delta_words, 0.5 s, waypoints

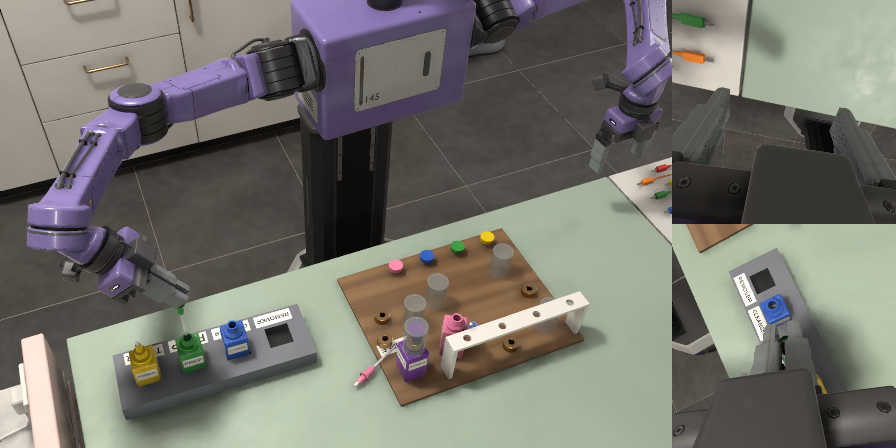R -240 895 693, 64 77 4, 6 0 -100, 8. L 561 990 1110, 0 100 0, -91 0 -41, 94. Base. Camera 1971, 0 73 68, 100 0 0

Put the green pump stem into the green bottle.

R left 1 down 36 tipright 1 close 8 L right 0 B500500500
